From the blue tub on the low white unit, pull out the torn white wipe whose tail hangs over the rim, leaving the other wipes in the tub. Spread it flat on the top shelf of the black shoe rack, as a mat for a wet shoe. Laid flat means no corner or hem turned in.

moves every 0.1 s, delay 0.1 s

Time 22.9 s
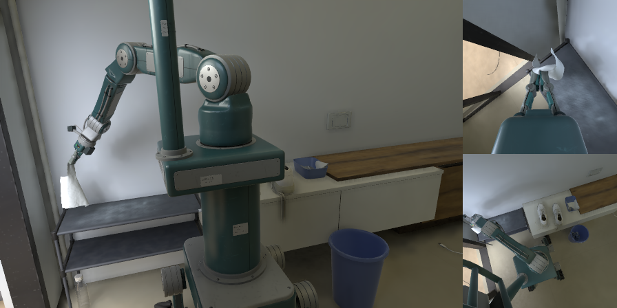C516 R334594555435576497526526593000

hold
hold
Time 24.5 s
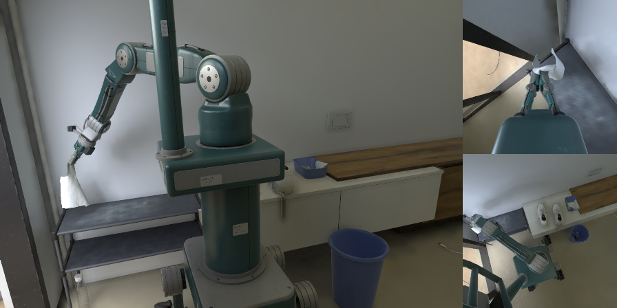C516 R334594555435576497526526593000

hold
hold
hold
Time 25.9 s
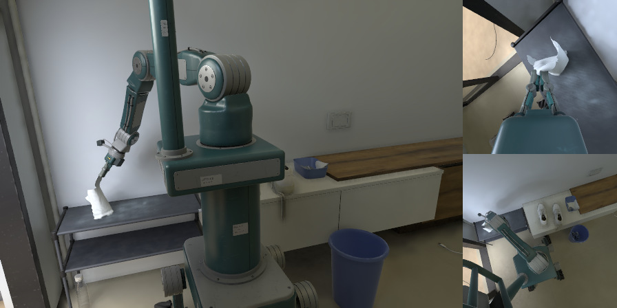C516 R362613562440578486522534592000

R541518515495501503500
R542515517495501503500
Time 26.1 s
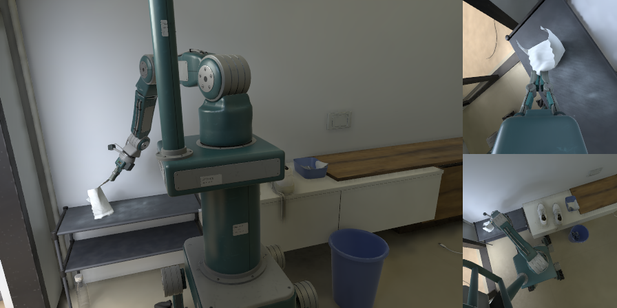C516 R370618565438576484522537590000

R543512518496500503500
R544512518499498502500
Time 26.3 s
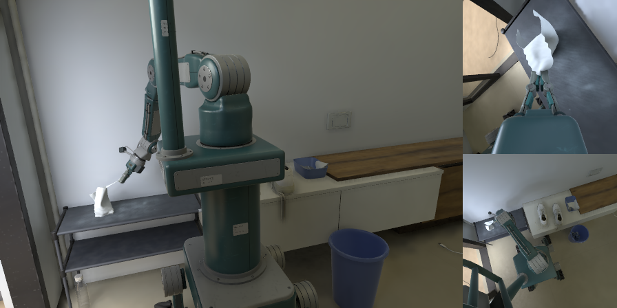C516 R382622569435574481522542588000

R544514516504496500500
R542516513509494499500
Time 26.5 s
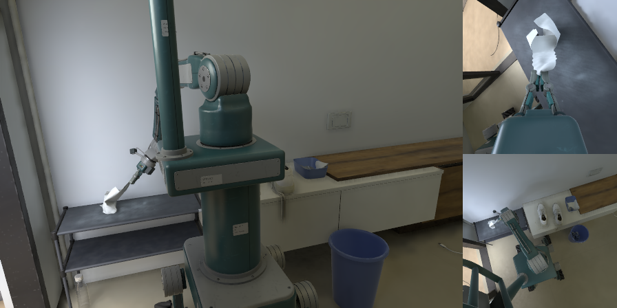C516 R389624572434573480520542588000

R539518510513492498500
R537520509515491497500
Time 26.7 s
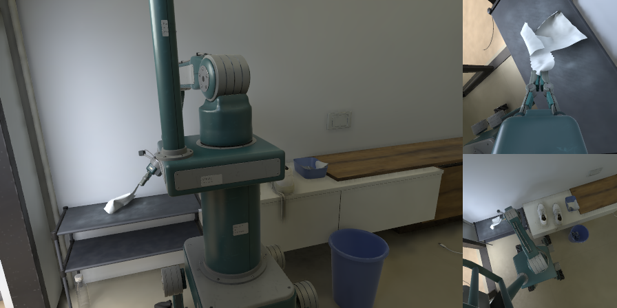C516 R400629576436575483515534593000

R536522508515491497500
R535524509515492497500
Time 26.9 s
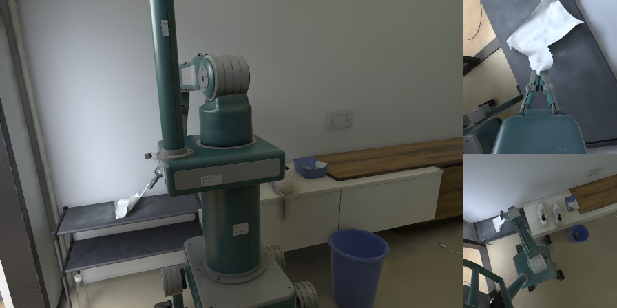C516 R406633577439578486511526596000

R534527508514493498500
R532529507513494499500
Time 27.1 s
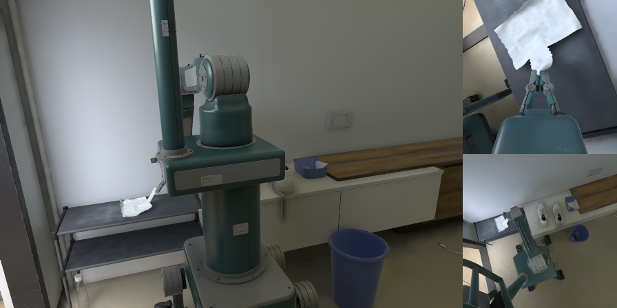C516 R414639579441580491505515599000

R525526506509496499500
R517520504506497499500
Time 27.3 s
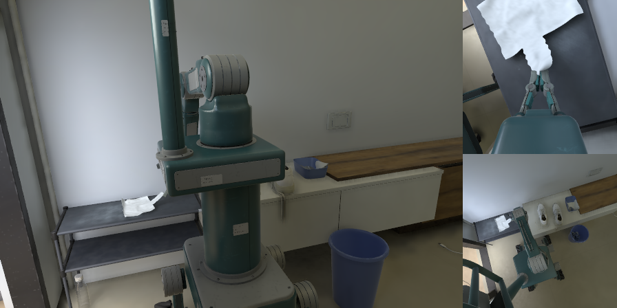C516 R421645580442581496500505600000

R509510502
hold
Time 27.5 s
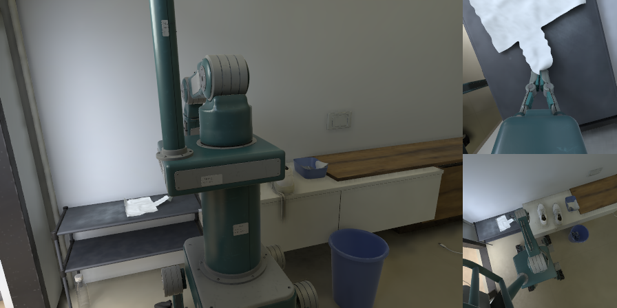C516 R425651581443582498498500600000

R501498500
hold
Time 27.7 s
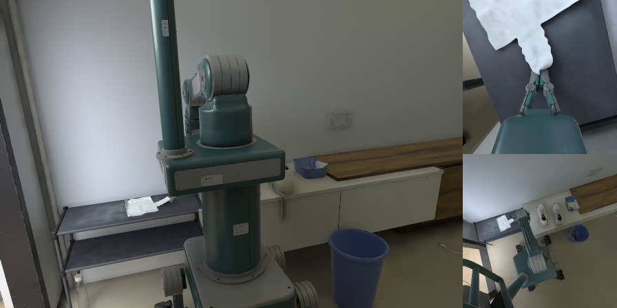C516 R425651581443582499498500600000

hold
hold
R500498499500500501525
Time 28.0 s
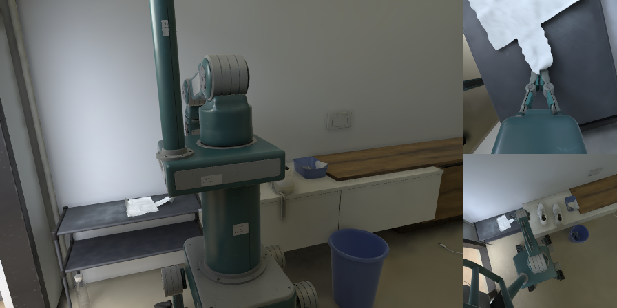C516 R426651581443582499498500600000

hold
R501499500500500500500
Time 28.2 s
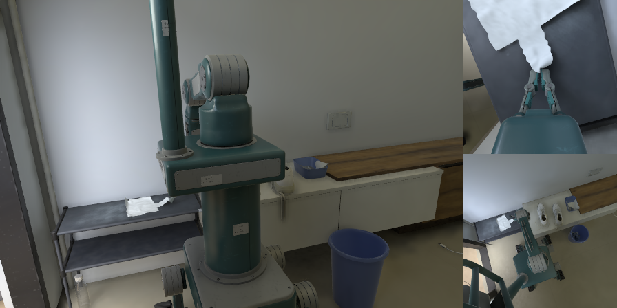C516 R425651581442582499498500600015

hold
R501498500
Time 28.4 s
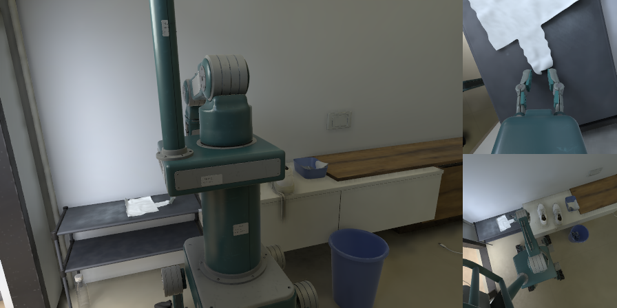C516 R426651581443582499498500600025

R501489500
R502479500500500500507
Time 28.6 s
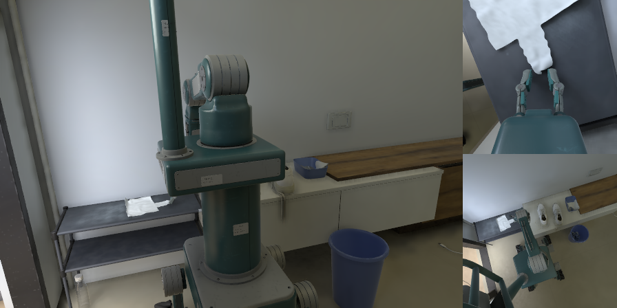C516 R426651581443582499498500600025

R500468497500500501500
R497462493500501502521
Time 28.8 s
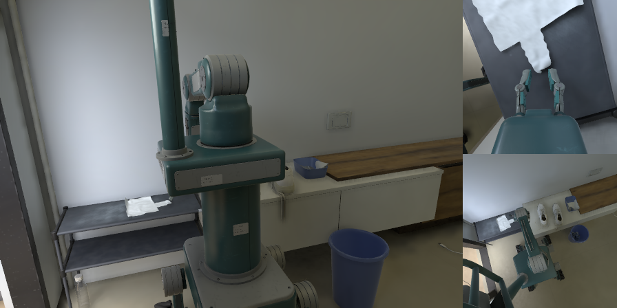C516 R426644581442582499498500600032

R491459487500501503500
R486459482499501504524
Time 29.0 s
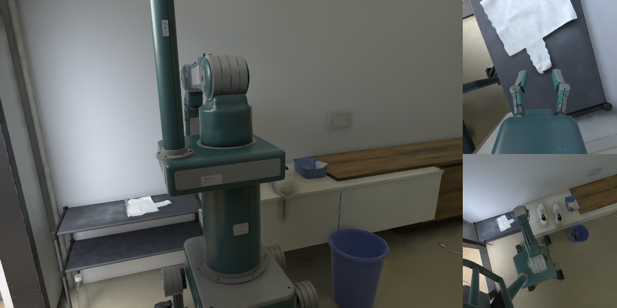C516 R424635579441580500499500600048

R484462481499501505500
R485466482500501505515
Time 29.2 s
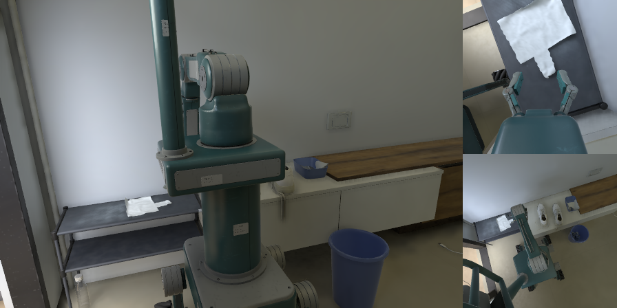C516 R421628576439579500500500600060

R487472484500501504500
R491479488500501503500
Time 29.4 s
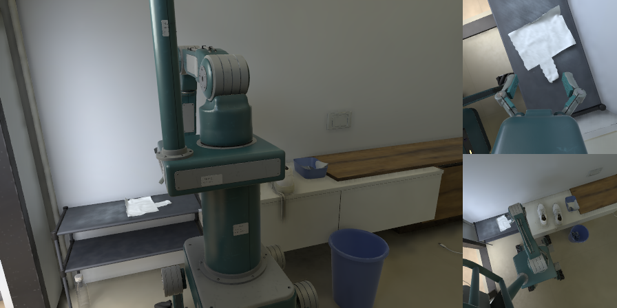C516 R418622572436577501501500600069

R496488493
hold
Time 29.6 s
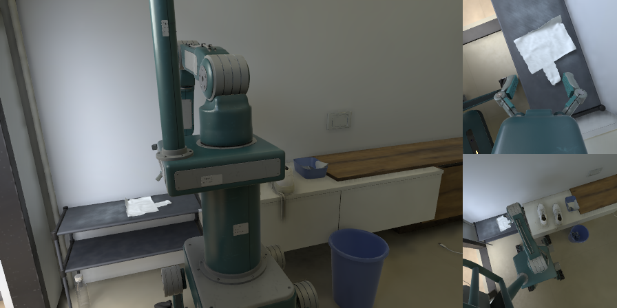C516 R416618570435576502502499600069

R500498500
hold
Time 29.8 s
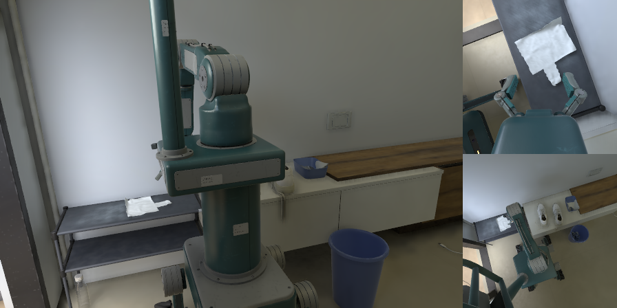C516 R416618570435576501502500600069

hold
hold
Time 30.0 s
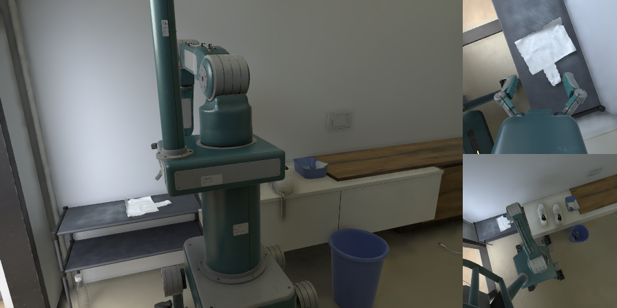C516 R416618570435576501502500600069

hold
hold
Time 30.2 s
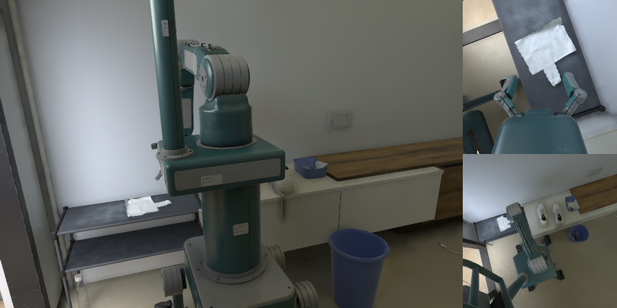C516 R416618570435576501502500600069

R501498499
hold
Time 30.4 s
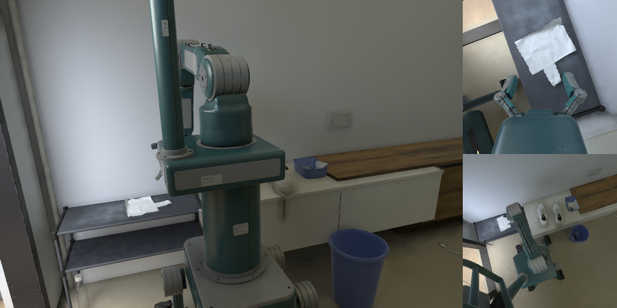C516 R416618570435576501502500600069

hold
hold
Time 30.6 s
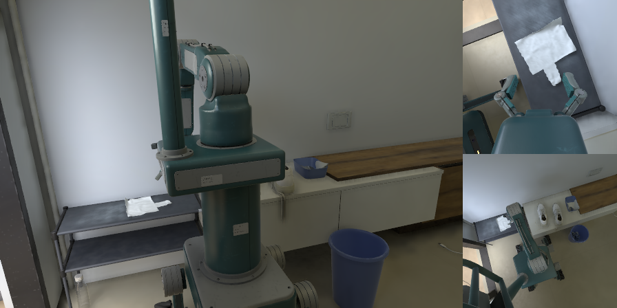C516 R416618570435576501502500600069

done
